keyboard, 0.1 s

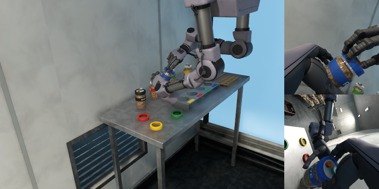R 137 455 1414, -62 78 -5, -31 -30 -90, 58, tips 12 10 124, 24 83 125, 5 83 126, -12 43 56, -28 40 50. L 96 507 1405, 29 23 93, 78 51 -37, 80, tips 15 1 125, 25 -94 126, 5 -93 126, -15 -93 122, -38 -92 108. Base. Camera 687, -3 39 92, 100 7 0

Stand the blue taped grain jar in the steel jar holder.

R> x15 L> x6 thumb 0 -2 0 index 0 2 0 middle 0 2 0 ring 0 2 0 little 0 1 0
